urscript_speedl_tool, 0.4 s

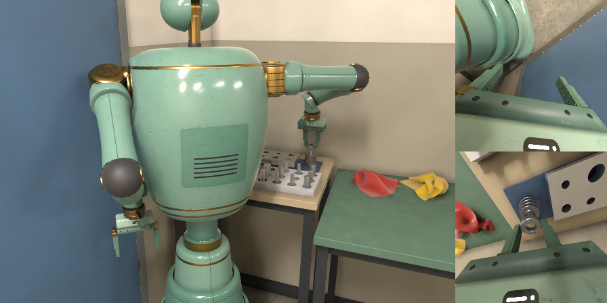R 366 491 1590, 9 98 18, -89 -1 46, 41. L -287 673 1049, 0 100 0, -95 0 -31, 110. Base. Camera 1448, 0 31 95, 100 0 0

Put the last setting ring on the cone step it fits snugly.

speedl(in_tool([0.000, 0.000, 0.007, 0.00, 0.00, 0.00]), a=5) # right
rq_move(182) # right
speedl(in_tool([0.000, 0.000, 0.000, 0.00, 0.00, 0.00]), a=5) # left
rq_move(0) # left
set_base([0.000, 0.000, 0.000])
